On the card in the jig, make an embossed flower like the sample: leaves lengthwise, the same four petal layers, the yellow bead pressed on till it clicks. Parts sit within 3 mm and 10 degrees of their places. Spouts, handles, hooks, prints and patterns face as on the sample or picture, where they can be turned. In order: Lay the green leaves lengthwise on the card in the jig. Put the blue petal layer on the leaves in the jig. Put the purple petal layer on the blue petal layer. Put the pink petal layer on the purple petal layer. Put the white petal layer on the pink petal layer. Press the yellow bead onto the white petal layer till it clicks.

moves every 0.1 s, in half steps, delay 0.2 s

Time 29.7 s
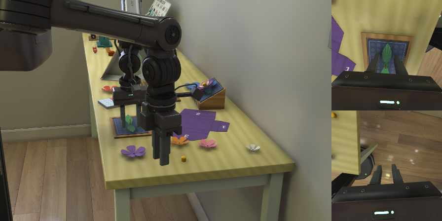C521 R501616472500600500546500411026e443522433 L474636578500600500402500479038e468525640

L517458518
L519494520
L514506513
L503502505
R498498502
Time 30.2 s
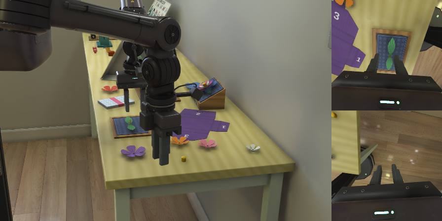C521 R500616472500600500546500411026e443522433 L478627582500600500402500479038e465521644

hold
hold
hold
hold
B499503499
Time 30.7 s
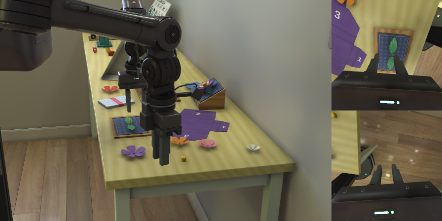C521 R500616473500600500546500411026e443522433 L478627582500600500402500479038e465521644

B496512495
B493525490
B489537485
B486547481
L497500508498500500500 B484553478
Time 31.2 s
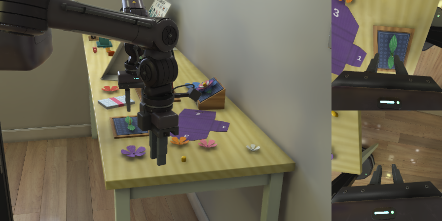C521 R497616476500600500544500410026e437522441 L477627586500600501402500481038e464521652

B483557477
B483557477
B484555477
B486549479
B488541483
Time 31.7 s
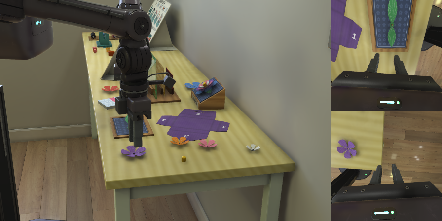C521 R480616501500600500535500406026e418522468 L471627612500600500400500491038e464521675

B491531487
B494519492
hold
hold
L498498494
